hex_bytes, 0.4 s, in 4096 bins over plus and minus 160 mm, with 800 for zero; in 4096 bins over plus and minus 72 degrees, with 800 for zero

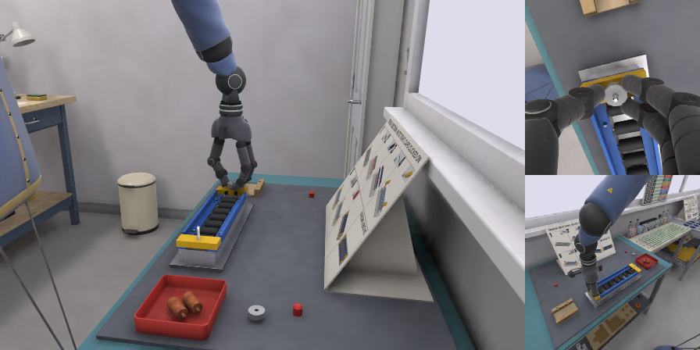R -79 351 1063, 0 100 0, 90 1 -44, 17, tips 0 -20 177, 15 19 179, -15 21 178. Base. Camera 442, 0 30 95, 100 -1 0

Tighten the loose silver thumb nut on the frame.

81F80B7FF7FC7FBCD1FFE8008687BD8007AA7D380077C7D9800800800
